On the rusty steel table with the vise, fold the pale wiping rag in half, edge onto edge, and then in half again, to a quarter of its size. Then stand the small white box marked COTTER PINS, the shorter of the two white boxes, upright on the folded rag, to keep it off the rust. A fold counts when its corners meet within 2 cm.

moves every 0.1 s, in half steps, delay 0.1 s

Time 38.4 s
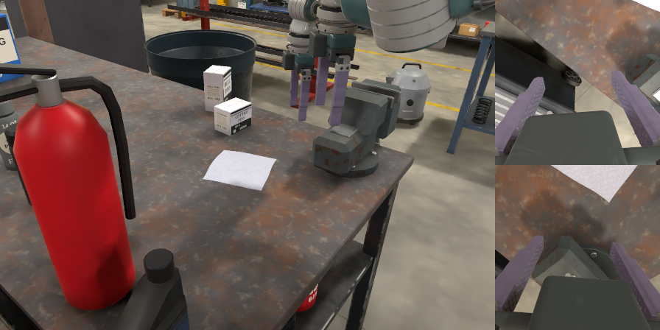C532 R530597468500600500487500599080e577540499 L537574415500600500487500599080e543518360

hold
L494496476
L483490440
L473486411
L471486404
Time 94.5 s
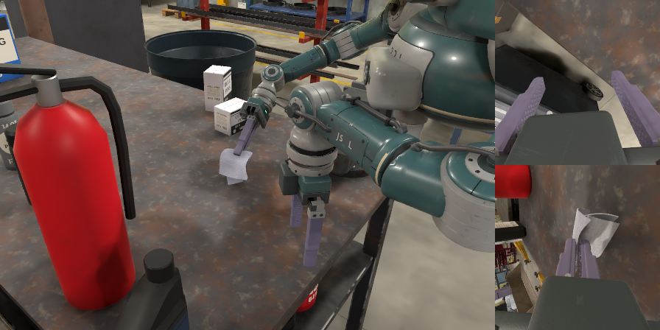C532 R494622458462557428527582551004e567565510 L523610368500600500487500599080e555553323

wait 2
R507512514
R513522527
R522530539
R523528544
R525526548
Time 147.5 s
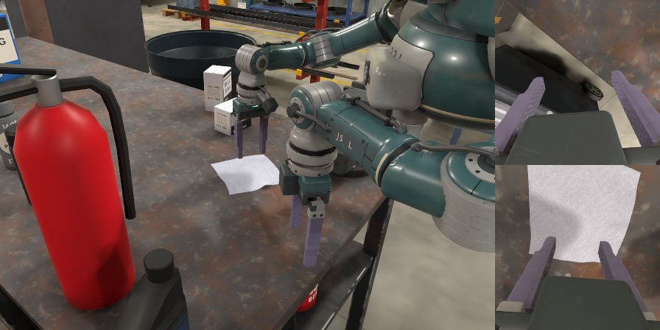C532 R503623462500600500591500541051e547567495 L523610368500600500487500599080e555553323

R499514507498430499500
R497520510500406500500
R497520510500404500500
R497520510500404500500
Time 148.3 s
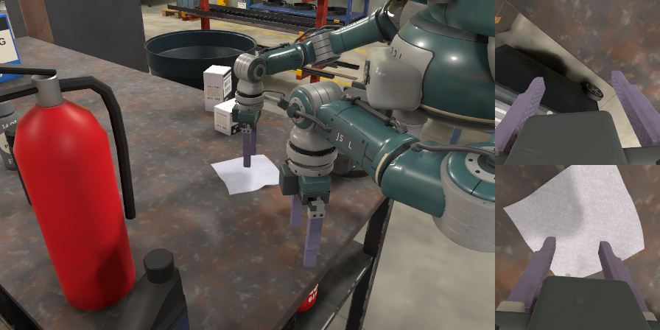C532 R502629465500600500515500599051e547566497 L523610368500600500487500599080e555553323

R498524509500424500500
R500528506500452500500e500498500
R500532503500478500500
R500532500
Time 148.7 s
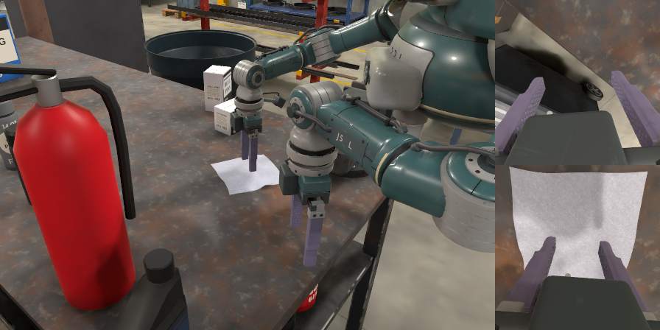C532 R501634467500600500465500594051e547566497 L523610368500600500487500599080e555553323

R500530500500500500460
R501518498500500500460
R500508500500500500460
hold
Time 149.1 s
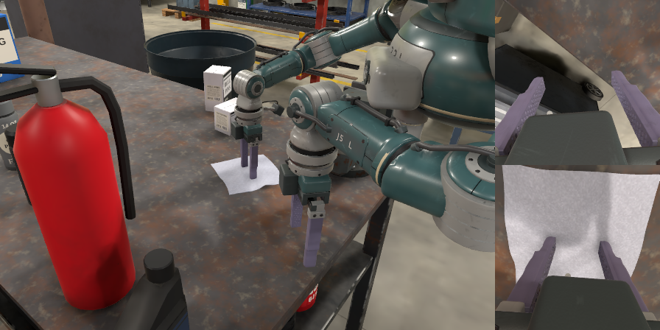C532 R501639467500600500463500593051e547567496 L523610368500600500487500599080e555553323

hold
R503504500500500500490
R503504500500500500490
R503504500500500500490
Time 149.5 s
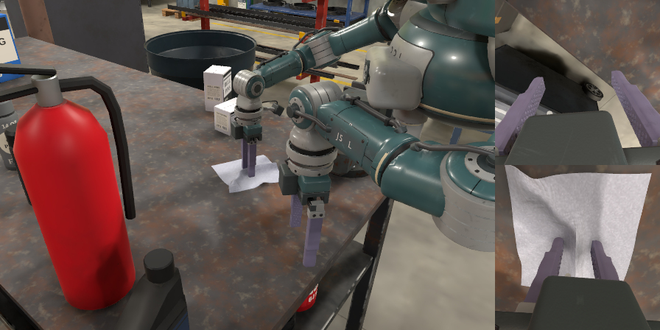C532 R501639467500600500463500593032e547567496 L523610368500600500487500599080e555553323

R503504500500500500490
hold
R503504500500500500490
R503504500500502500490
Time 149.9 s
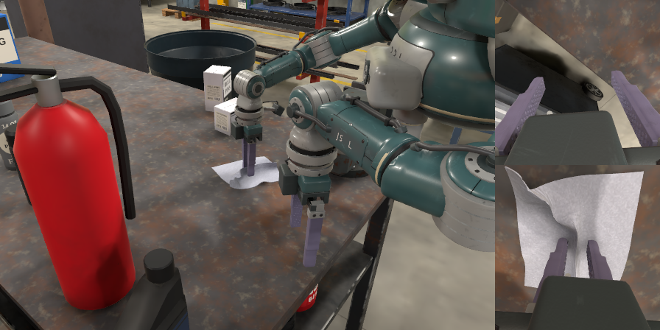C532 R501639467500600500463500593023e547567496 L523610368500600500487500599080e555553323

R503504500501502498492
R503504500501500498494
hold
R502504501500500500500
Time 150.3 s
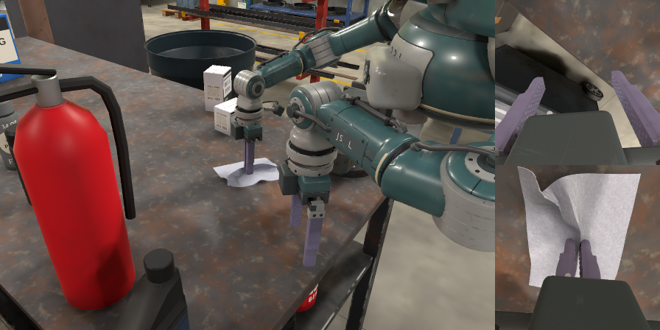C532 R501639467500600500463500593005e547567496 L523610368500600500487500599080e555553323

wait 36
R502502501
R502498501
R500498500500500500495
R500494500
R500476500
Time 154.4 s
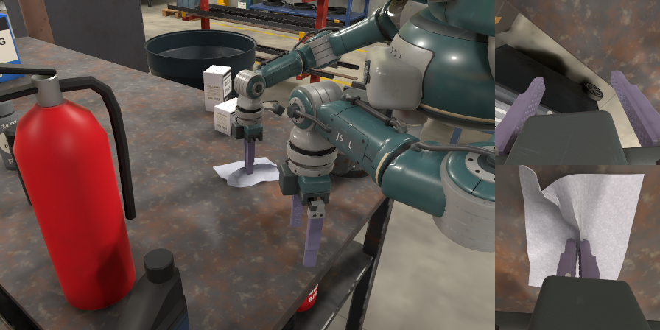C532 R501639467500600500463500593004e547567496 L523610368500600500487500599080e555553323

R499458502
R496446505
R492446509
R480452520
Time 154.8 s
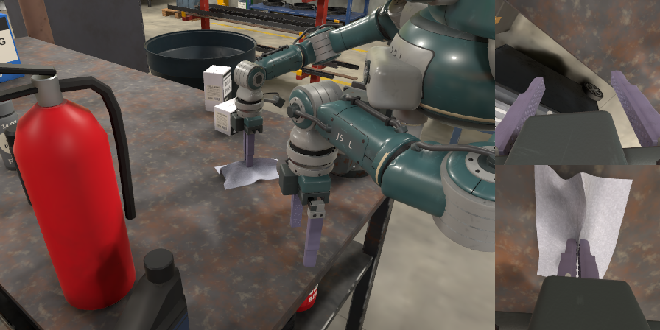C532 R501633467500600500463500593002e547565498 L523610368500600500487500599080e555553323

R469464534
R459474544
R454480548
R451482548
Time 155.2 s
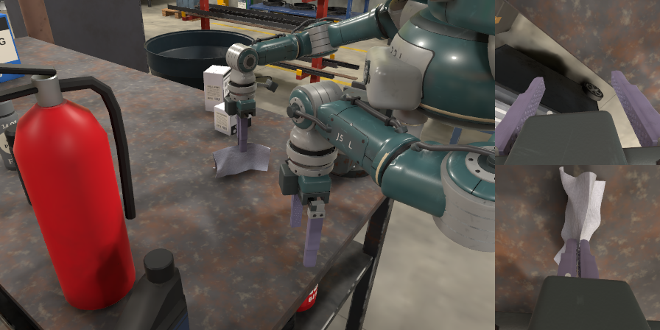C532 R496625473500600500463500593002e545561498 L523610368500600500487500599080e555553323

R455482546
R471488531
hold
hold
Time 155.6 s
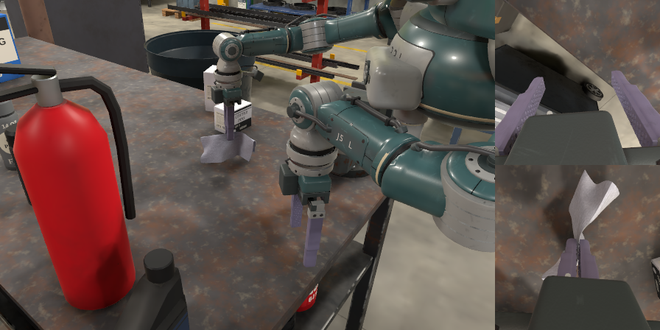C532 R488621481500600500463500593002e542558496 L523610368500600500487500599080e555553323

hold
hold
hold
R506514487516500506500
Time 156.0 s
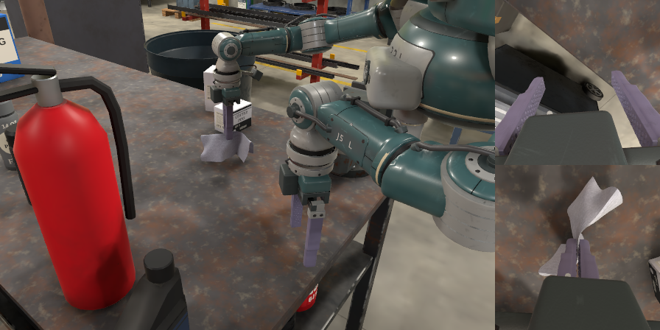C532 R488621481500600500463500593002e542558495 L523610368500600500487500599080e555553323

R513526469532500512500
R516534456541500517500
R516530456541500517500
R515526461541500517500
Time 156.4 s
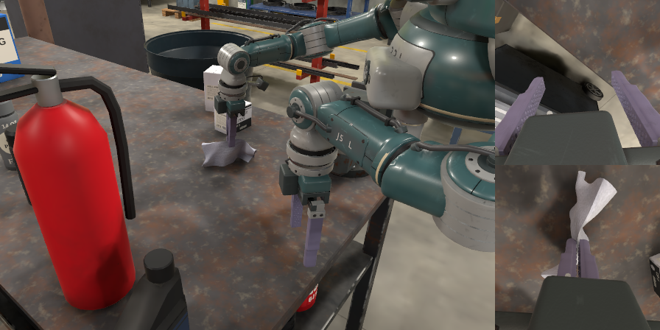C532 R490625477494598517464482591002e542561494 L523610368500600500487500599080e555553323

R516524463541500517500
R514522465541500517500
R513520464539500515500
R511518465538500514500
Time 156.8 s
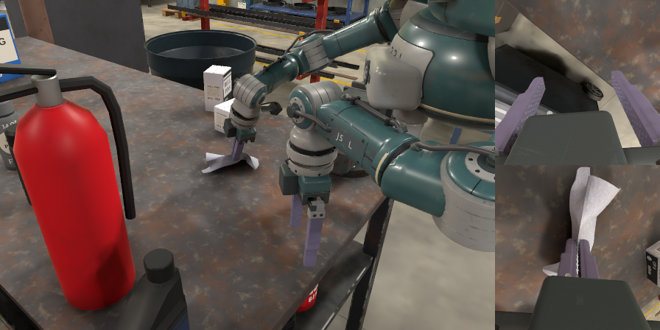C532 R493630469483589543467454583002e539567484 L523610368500600500487500599080e555553323

R513516466535500514500
R515514468535500514500
R515512468534500513500
R513512466534500513500
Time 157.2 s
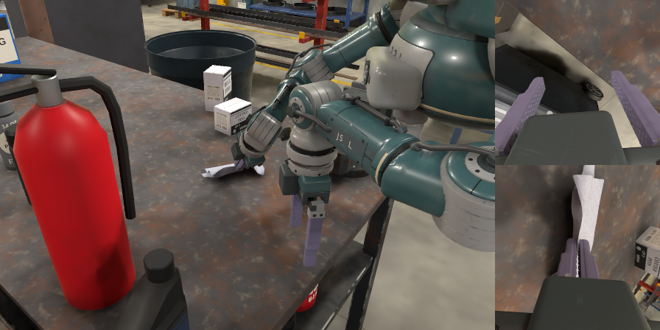C532 R495633463475574563473432569002e538573470 L523610368500600500487500599080e555553323

R512510468529500512500
R508506478519500508500
hold
R500500500502500501500
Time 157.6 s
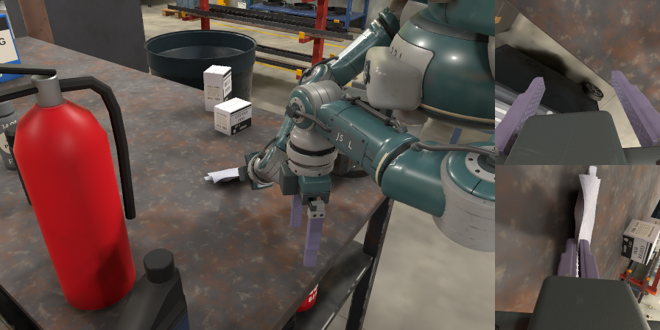C532 R497635457470558576479419554002e540577455 L523610368500600500487500599080e555553323

hold
hold
hold
R498492506497500497500
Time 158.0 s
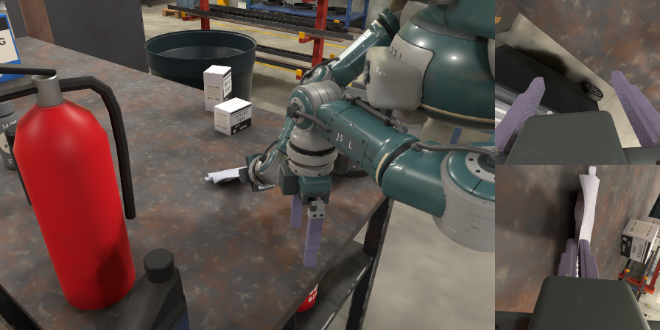C532 R497635457470557576479418553002e540577454 L523610368500600500487500599080e555553323

R497482510494500498500
R493470518490500497500e480480548
R492462522487500494500
R491456526487500494500
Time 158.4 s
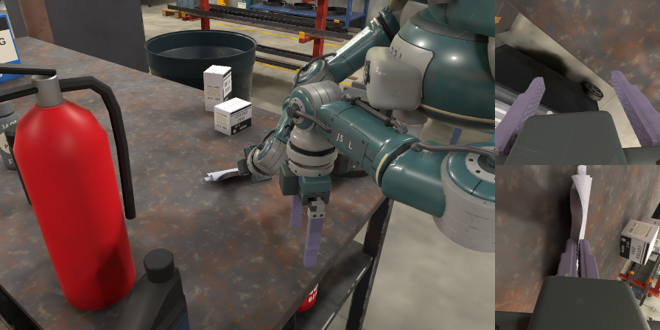C532 R496632459471562573478421557002e539575459 L523610368500600500487500599080e555553323

R489456528487500494500
R488460529
R486464535494500498500
R483470541498502499500
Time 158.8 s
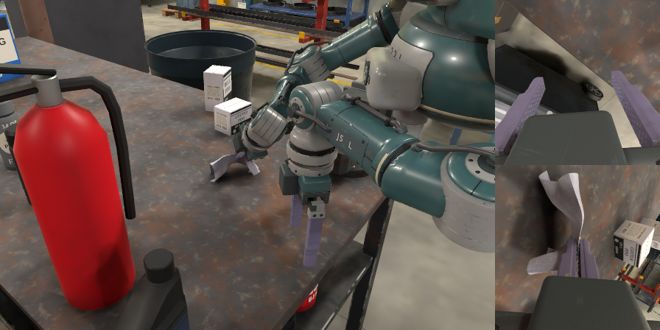C532 R494623464473568568475427563002e536570471 L523610368500600500487500599080e555553323

R481478547502502501500
R481488550506500502500
R480494551506498502500
R480498551506500502500
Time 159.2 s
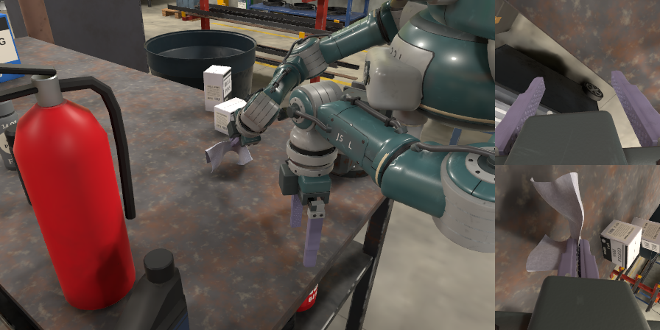C532 R491620473473567569475426562002e536567477 L523610368500600500487500599080e555553323

R478500550506500502500
R483500541506500502500
R488500532504500501500
R493500518
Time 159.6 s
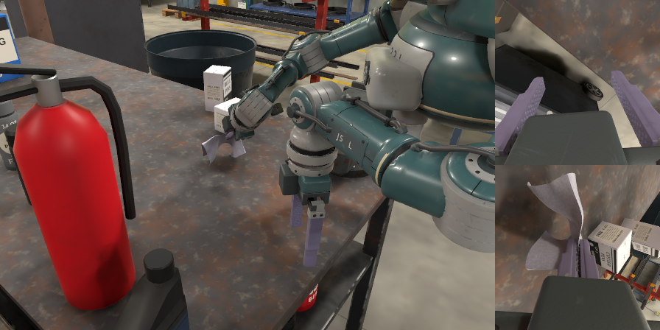C532 R487619482472564571476423560002e537566481 L523610368500600500487500599080e555553323

R496500507502500501500
R500500500
hold
hold
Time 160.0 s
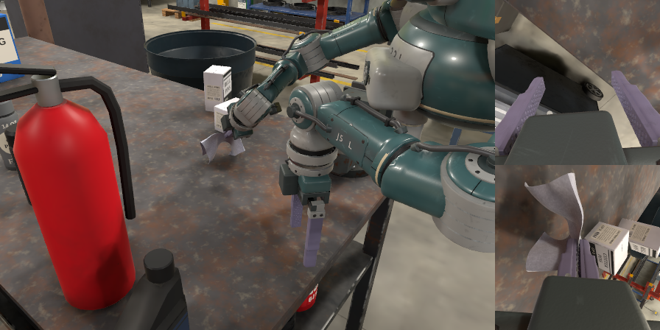C532 R487619484472563572477423559002e537566482 L523610368500600500487500599080e555553323

hold
hold
hold
hold
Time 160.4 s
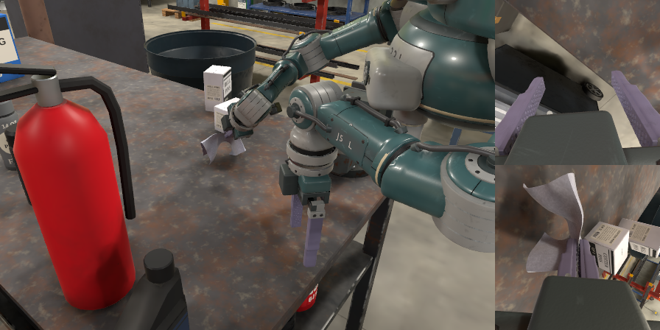C532 R487619484472563572477423559002e537566482 L523610368500600500487500599080e555553323

hold
hold
hold
hold
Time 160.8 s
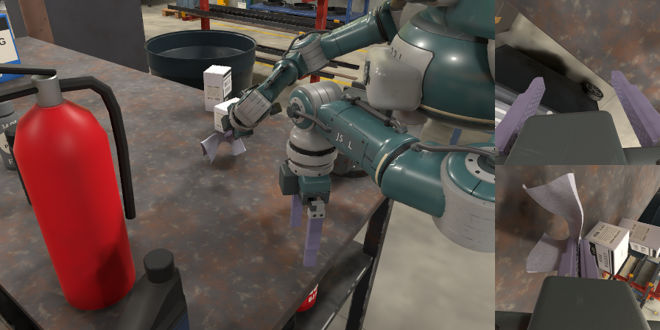C532 R487619484472563572477423559002e537566482 L523610368500600500487500599080e555553323

hold
hold
R501500498498500499500
R501500493491506498500
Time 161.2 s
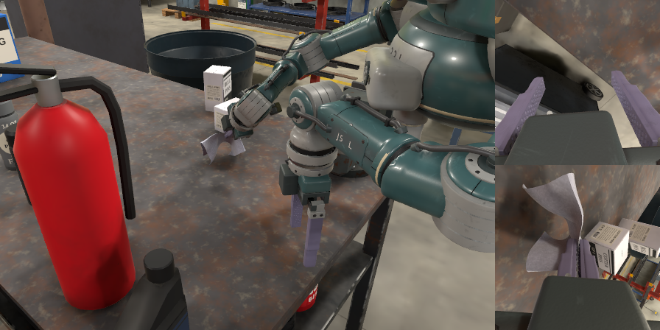C532 R487619484472563572477423559002e537566482 L523610368500600500487500599080e555553323

R502498486484512497500
R504496474473518495500
R507496467465522491500
R507496464460526492500
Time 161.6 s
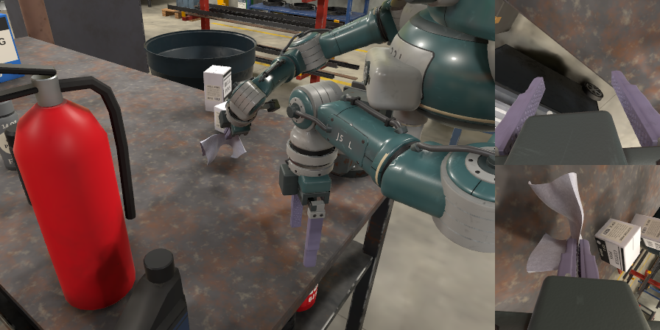C532 R487619480479573565480432570002e536565482 L523610368500600500487500599080e555553323

R507494461460528492500
R508494460458530493500e493484499
R508496457460530495500
R509498455462532499500
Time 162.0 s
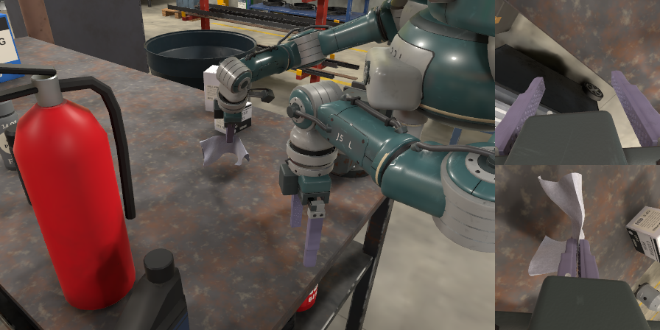C532 R489618473494589546492454589002e535563481 L523610368500600500487500599080e555553323

R509500452463532500500
R510500448465534501500
R510502448465536504500
R510502445466536505500
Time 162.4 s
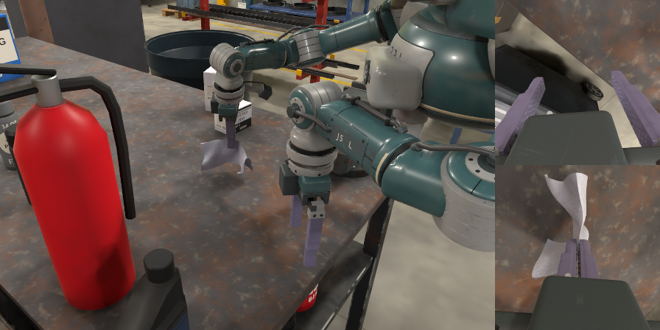C532 R491618463501597523513477596002e535562482 L523610368500600500487500599080e555553323

R510502448469536505500
R508500457473530503500
R506500468479524503500
R503500484
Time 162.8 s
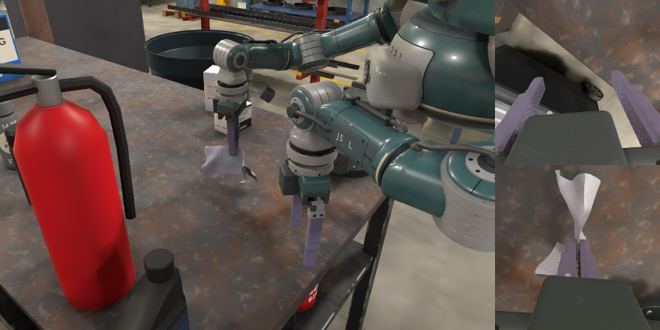C532 R492618454501600503535497594002e537565483 L523610368500600500487500599080e555553323

R501500493496504502500
hold
hold
hold
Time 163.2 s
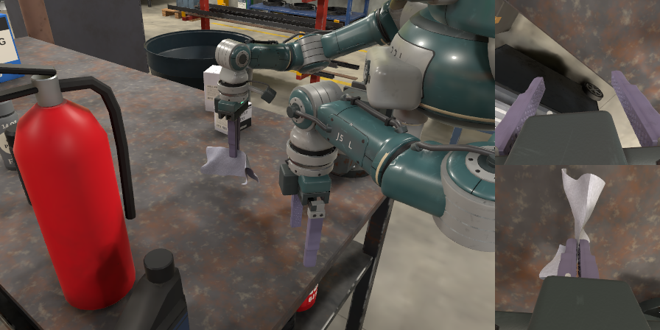C532 R493618452500600500538500592002e538566484 L523610368500600500487500599080e555553323

R506508502497498497500
R510516506493494496500
R517526514487488494500
R520530520484486494500
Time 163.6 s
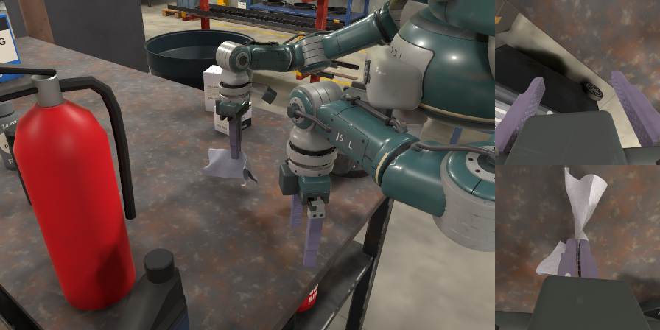C532 R494620453502600497536502593002e539567484 L523610368500600500487500599080e555553323

R520528533480490496500
R517524541477494499500
R517518548473498503500
R517518548474500506500
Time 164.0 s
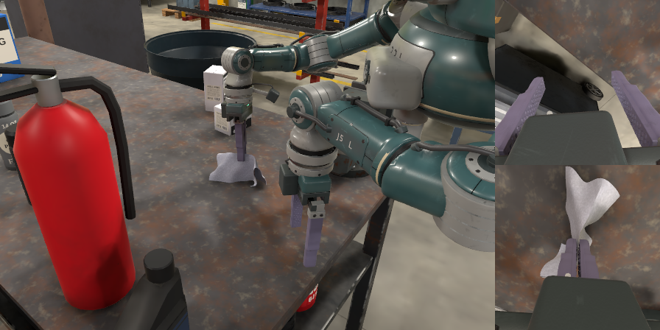C532 R498625460504599483530515594002e544568492 L523610368500600500487500599080e555553323

R517516548472500511500
R513514546474500512500
R512512539478500510500
R508508528484502507500
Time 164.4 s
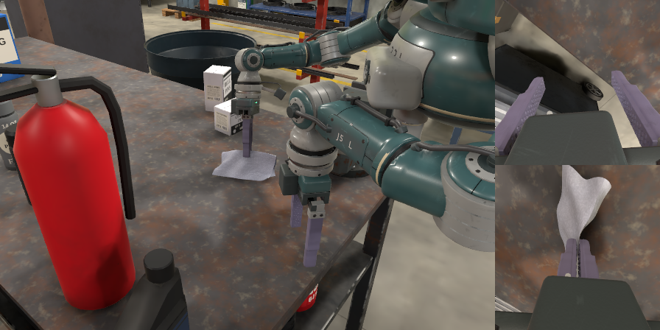C532 R501628469498594466528533590002e555568502 L523610368500600500487500599080e555553323

R503504515490502505500
hold
hold
hold
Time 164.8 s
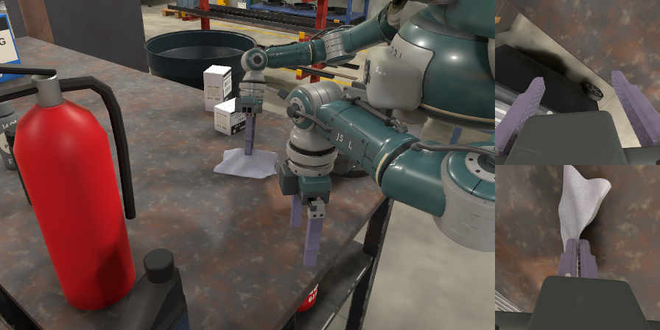C532 R501629472495592460528539588002e559568505 L523610368500600500487500599080e555553323

R503504505493500502500
R507508514485500505500
R510514525474502512500
R511518533466502515500
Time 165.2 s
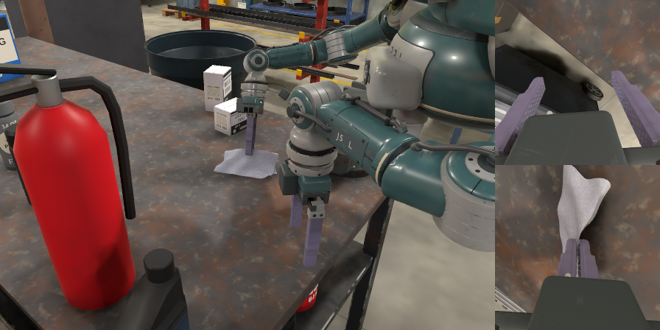C532 R502630473493589455527545585002e560568506 L523610368500600500487500599080e555553323

R512522542463504518500
R512520547464506517500
R513518543471504515500
R510516535480502512500
